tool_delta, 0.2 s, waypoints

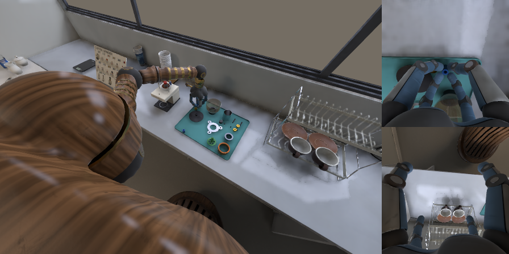R 573 353 -72, 0 100 0, -30 0 95, 195, tips 0 -110 179, 109 0 179, 0 109 179, -109 0 179. L 57 739 739, 0 100 0, -18 0 98, 21, tips 0 21 179, 20 0 179, 0 -20 179, -20 0 178. Base. Camera 1656, 0 82 57, 100 0 0

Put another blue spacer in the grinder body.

R500500500500500499500m500500500r500500500 L500500500500500500499t500499500i499500500m500501500r500500500 B500500500
